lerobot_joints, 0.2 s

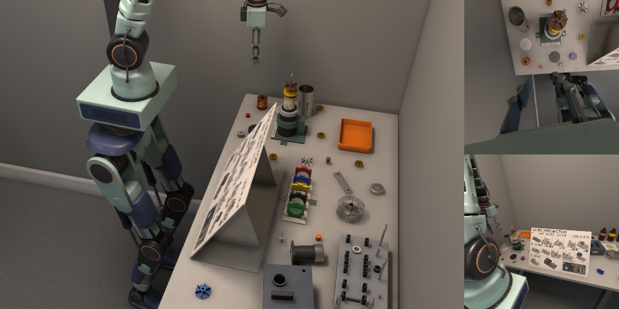R joints -14 17 33 114 -11 52 38, 341 281 272, 1 1 -100, 25 -97 0, 56. Torso joints 427. Base. Camera 697 -1123 1109, -22 71 -66, 95 30 0
{"j1.pos": -13.6, "j2.pos": 16.5, "j3.pos": 32.8, "j4.pos": 114.2, "j5.pos": -11.3, "j6.pos": 51.8, "j7.pos": 37.7, "grip.pos": 40, "t1.pos": 427.2, "forward.pos": 0.0, "left.pos": 0.0, "turn_left.pos": 0.0}

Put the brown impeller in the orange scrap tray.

{"j1.pos": -9.9, "j2.pos": 18.9, "j3.pos": 31.9, "j4.pos": 107.8, "j5.pos": -11.9, "j6.pos": 56.0, "j7.pos": 28.5, "grip.pos": 40, "t1.pos": 427.1, "forward.pos": 0.1, "left.pos": 0.2, "turn_left.pos": 0.0}
